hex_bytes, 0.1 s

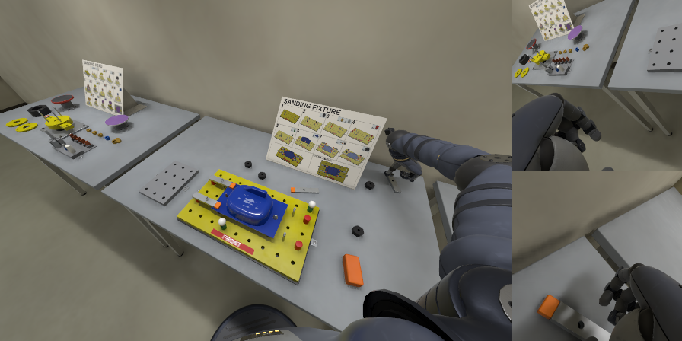R 608 564 501, 0 100 0, 99 0 -16, 23, tips 16 20 106, 17 73 108, 6 43 74, -10 40 66, -21 40 59. L -529 297 110, 0 100 0, 32 0 -95, 20, tips 15 -23 124, 15 -71 125, 6 -43 74, -10 -40 66, -21 -39 60. Base. Head -14 46. Camera 600, 0 72 69, 100 0 0

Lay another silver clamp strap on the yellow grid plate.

8027FE88F800800800C29800800800800800800800800800800800800800800800800800800800800800CBB800800800800800800800800800800800800800800800800800800800800
